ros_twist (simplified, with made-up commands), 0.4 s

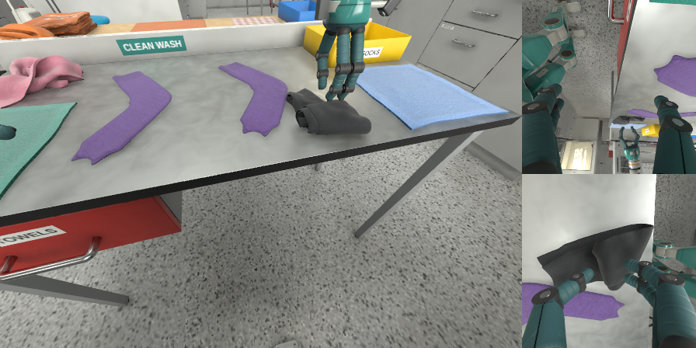R 496 -243 871, -14 0 -99, -99 9 14, 43, tips 0 -31 145, 12 30 147, -12 29 147. L 362 240 902, 0 -58 -81, 100 0 0, 126, tips 0 75 145, 12 -74 147, -12 -74 147. Base. Head -15 50. Camera 183 -20 1033, 62 -17 -77, -26 -97 0

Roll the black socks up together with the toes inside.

right_twist: {linear: {x: -0.062, y: -0.007, z: 0.001}, angular: {x: -0.04, y: -0.30, z: -0.19}}
right_gripper: {position: 0.044}
right_thumb: {thumb_x: 0.000, thumb_y: 0.000, thumb_z: 0.000}
right_index: {index_x: 0.000, index_y: 0.000, index_z: 0.000}
right_middle: {middle_x: 0.000, middle_y: 0.000, middle_z: 0.000}
left_twist: {linear: {x: 0.000, y: 0.000, z: 0.000}, angular: {x: 0.00, y: 0.00, z: 0.00}}
left_gripper: {position: 0.126}
left_thumb: {thumb_x: 0.000, thumb_y: 0.000, thumb_z: 0.000}
left_index: {index_x: 0.000, index_y: 0.000, index_z: 0.000}
left_middle: {middle_x: 0.000, middle_y: 0.000, middle_z: 0.000}
cmd_vel: {linear: {x: 0.000, y: 0.000}, angular: {z: 0.000}}
head: {pan: 0.00, tilt: 0.00}
